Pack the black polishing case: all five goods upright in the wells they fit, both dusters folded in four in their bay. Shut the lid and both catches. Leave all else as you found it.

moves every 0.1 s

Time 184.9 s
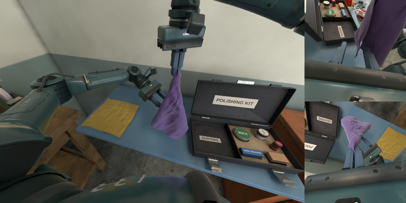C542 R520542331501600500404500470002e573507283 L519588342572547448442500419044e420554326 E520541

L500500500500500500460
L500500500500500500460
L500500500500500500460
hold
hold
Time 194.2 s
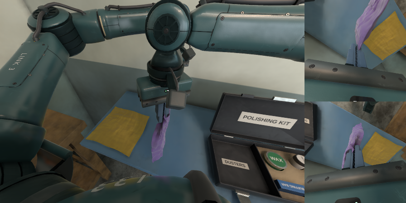C542 R506561301500600500405500468002e580510282 L517562347501600497401501485002e447513328 E520541

R457501508501500500500 L458500507e461504497
R461501507 L461501507500500500500e466504496
R471500505 L471501505
R481500504 L481501503
R491500502 L492500502
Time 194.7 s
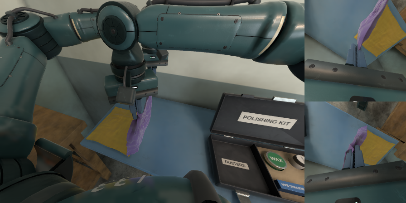C542 R490562304500600500405501468002e563510286 L501563350501600497401501485002e431515326 E520541

L498500501
hold
hold
hold
hold
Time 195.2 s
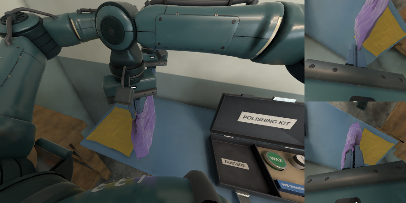C542 R490562304500600500405500468002e562510286 L501563350501600497401501485002e430515326 E520541

R504508499 L503507499
R508517497 L507516498
R512525496 L512524498
R515529495 L516529497
R519532494e520512501 L520532495499501499500e514510506
